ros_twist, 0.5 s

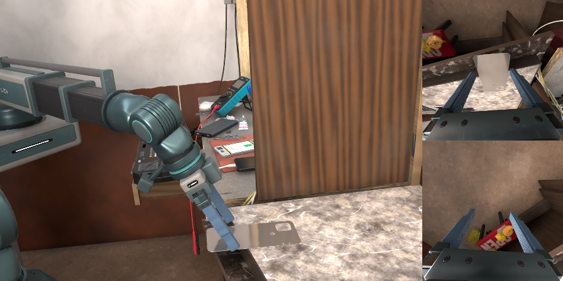R 793 -170 -7, 0 0 -100, 0 100 0, 80. L 771 213 16, 31 30 -90, -71 71 -1, 79. Camera 1184 -248 413, -65 68 -34, 74 67 -8

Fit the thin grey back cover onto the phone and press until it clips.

right_twist: {linear: {x: 0.000, y: 0.000, z: 0.000}, angular: {x: 0.00, y: 0.00, z: 0.00}}
right_gripper: {position: 0.080}
left_twist: {linear: {x: -0.002, y: 0.003, z: -0.012}, angular: {x: -0.09, y: 0.09, z: -0.03}}
left_gripper: {position: 0.079}
